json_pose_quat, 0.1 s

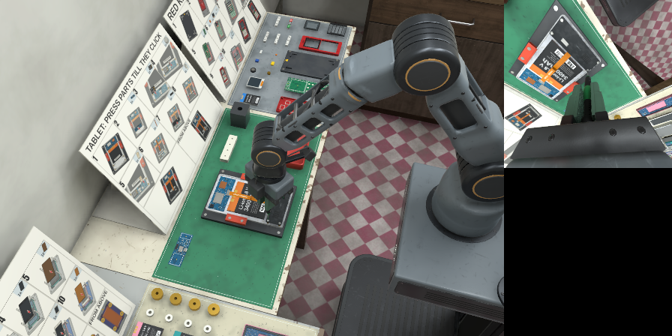R 471 87 112, 0 0 -100, -87 50 0, 13. Base. Camera 294 742 1121, 19 -57 -80, -96 -30 -1
{"arm": {"position": [0.471, 0.087, 0.112], "rotation": [0.001, -0.501, 0.865, 0.001], "gripper": 0.013}, "base": [0.000, 0.000, 0.000]}

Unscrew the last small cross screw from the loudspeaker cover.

{"arm": {"position": [0.470, 0.087, 0.112], "rotation": [0.001, -0.477, 0.879, 0.000], "gripper": 0.007}}
